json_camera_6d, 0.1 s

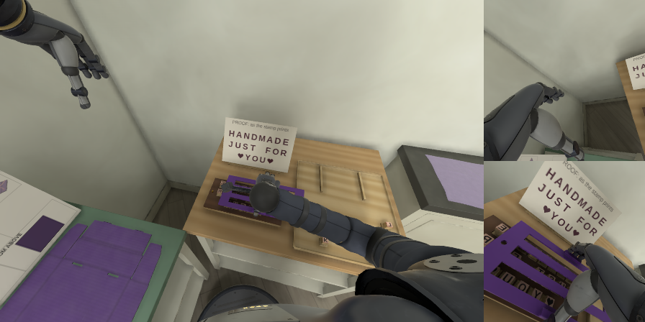R 66 125 667, 1 62 79, 24 -76 60, 96, tips 17 -25 117, 21 118 117, 4 117 121, -12 118 115, -27 105 101. L -300 -151 375, 0 64 77, 21 75 -63, 96, tips 15 12 123, 21 -106 124, 4 -106 125, -13 -107 122, -28 -104 102. Base. Camera 665, 0 -64 -77
{"right": {"position": [0.066, 0.125, 0.667], "rotation": [-0.970, -0.185, 0.155, 0.241, -0.763, 0.600], "gripper": 0.096, "thumb": [0.017, -0.025, 0.117], "index": [0.021, 0.118, 0.117], "middle": [0.004, 0.117, 0.121], "ring": [-0.012, 0.118, 0.115], "little": [-0.027, 0.105, 0.101]}, "left": {"position": [-0.300, -0.151, 0.375], "rotation": [0.978, -0.161, 0.135, 0.210, 0.750, -0.627], "gripper": 0.096, "thumb": [0.015, 0.012, 0.123], "index": [0.021, -0.106, 0.124], "middle": [0.004, -0.106, 0.125], "ring": [-0.013, -0.107, 0.122], "little": [-0.028, -0.104, 0.102]}, "base": [0.000, 0.000, 0.000]}

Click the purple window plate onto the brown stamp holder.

{"right": {"position": [0.030, 0.118, 0.673], "rotation": [-0.971, -0.187, 0.152, 0.241, -0.764, 0.599], "gripper": 0.096, "thumb": [0.011, -0.018, 0.119], "index": [0.021, 0.099, 0.123], "middle": [0.005, 0.098, 0.124], "ring": [-0.011, 0.110, 0.118], "little": [-0.028, 0.108, 0.099]}, "left": {"position": [-0.300, -0.151, 0.375], "rotation": [0.978, -0.161, 0.135, 0.210, 0.750, -0.627], "gripper": 0.096, "thumb": [0.015, 0.012, 0.123], "index": [0.021, -0.106, 0.124], "middle": [0.004, -0.106, 0.125], "ring": [-0.013, -0.107, 0.122], "little": [-0.028, -0.104, 0.102]}, "base": [0.000, 0.000, 0.000]}
